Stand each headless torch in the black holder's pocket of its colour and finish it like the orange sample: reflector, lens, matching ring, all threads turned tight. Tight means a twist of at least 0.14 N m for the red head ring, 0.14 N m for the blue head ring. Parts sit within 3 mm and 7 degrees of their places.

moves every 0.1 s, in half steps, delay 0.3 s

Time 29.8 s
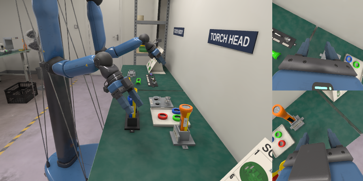C520 R498577403558574467450500414066e397547463 L548564570564574521532500405053e436547565

R500480500e500480500 L500480500e500480500
hold
hold
hold
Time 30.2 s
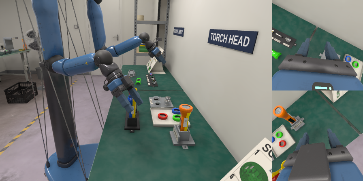C520 R498574403558574467450500414066e397546463 L549561570564574521532500405053e436545565

hold
L502512487500502500500
L505528474500504500500
L505546459502506499500
L507560446502510499500
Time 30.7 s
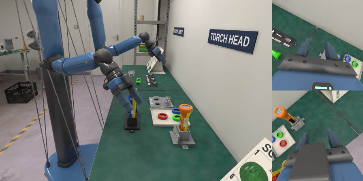C520 R498574403558574467450500414066e397544463 L548561570564574521532500405053e436544565

L509568439499512498500
L509570437499512498500
L508570435500514500500
L510570436500516500500
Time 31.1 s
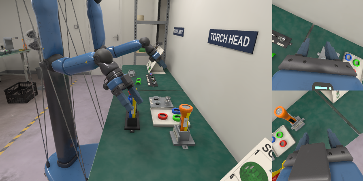C520 R498574403558574466450500414066e397544463 L550571561565574519527501404053e435544565

L510570436499516498500
L509568437498514499500
L508566443498514501500
L509560452498512501500
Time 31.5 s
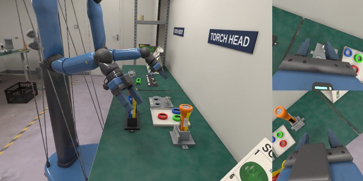C520 R498574403558574466450500414066e397544463 L552585548566574513518501402053e436544563

L510552472498508501500
L512538490
L506520500
hold
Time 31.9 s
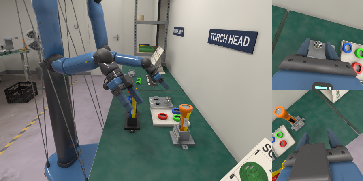C520 R498574403558574466450500414066e397544463 L554602534568573505507500400053e441543561

hold
L498500501
L500502500
L504512501
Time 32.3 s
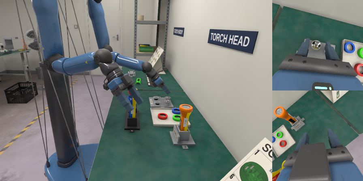C520 R498574403558574467450500414066e397544463 L556607533568573503505500400053e444543559

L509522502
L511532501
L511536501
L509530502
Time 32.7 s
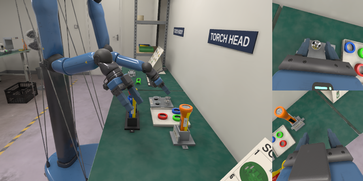C520 R498574403558574467450500414066e397544463 L556608533568573503505500400053e445542559

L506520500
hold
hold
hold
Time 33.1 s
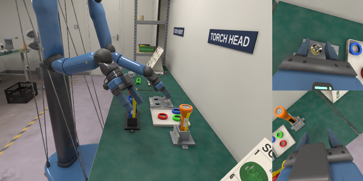C520 R498574403558574466450500414066e397544463 L558616533568573503505500400053e450541558

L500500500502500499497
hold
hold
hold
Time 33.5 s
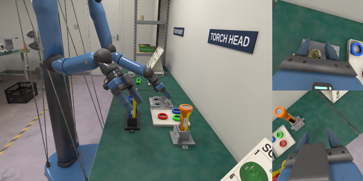C520 R498574403558574467450500414066e397544463 L559617533568573503505500400053e451541557

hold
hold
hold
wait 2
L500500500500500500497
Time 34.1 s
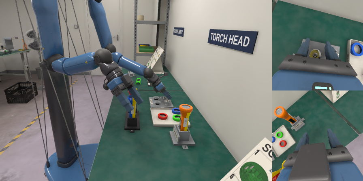C520 R498574403558574467450500414066e397544463 L559617533568573504505501400053e451541557

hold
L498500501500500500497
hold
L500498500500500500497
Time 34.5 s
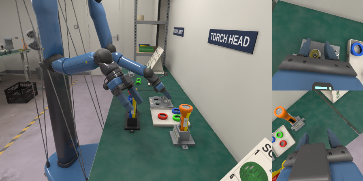C520 R498574403558574467450500414066e397544463 L559617533568573504505501400047e451541557

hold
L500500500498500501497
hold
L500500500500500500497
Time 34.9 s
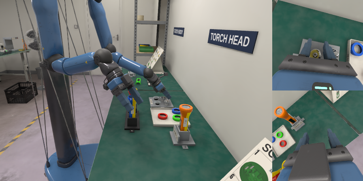C520 R498574403558574466450500414066e397544463 L559617533568573504505501400041e451541557

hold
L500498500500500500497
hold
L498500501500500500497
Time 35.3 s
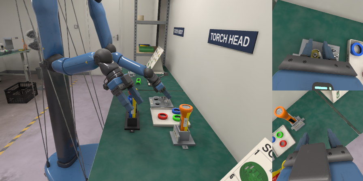C520 R498574403558574466450500414066e397544463 L559617533568573504505500400035e451541557

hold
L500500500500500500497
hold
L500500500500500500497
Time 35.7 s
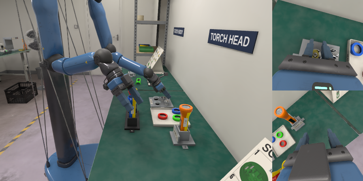C520 R498574403558574467450500414066e397544463 L559617533568573504505500400029e451541557

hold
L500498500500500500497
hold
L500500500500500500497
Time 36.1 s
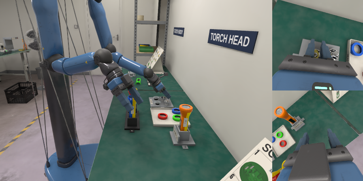C520 R498574403558574467450500414066e397544463 L559617533568573504505500400023e451541557

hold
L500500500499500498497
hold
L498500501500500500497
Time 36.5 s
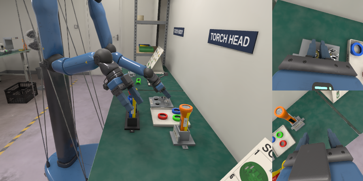C520 R498574403558574467450500414066e397544463 L559617533568573504505500400017e451541557

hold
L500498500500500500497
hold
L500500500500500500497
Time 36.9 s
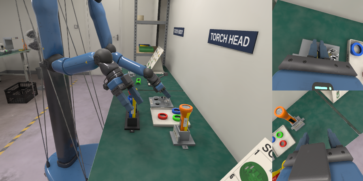C520 R498574403558574467450500414066e397544463 L559617533568573503505500400011e451541557

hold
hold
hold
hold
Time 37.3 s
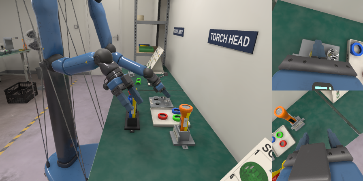C520 R498574403558574466450500414066e397544463 L559617533568573503505500400000e451541557

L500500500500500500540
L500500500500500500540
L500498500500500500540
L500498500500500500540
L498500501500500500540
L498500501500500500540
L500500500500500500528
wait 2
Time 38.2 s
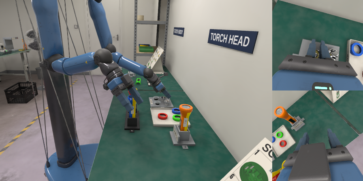C520 R498574403558574466450500414066e397544463 L559617533568573503505500400025e451541557

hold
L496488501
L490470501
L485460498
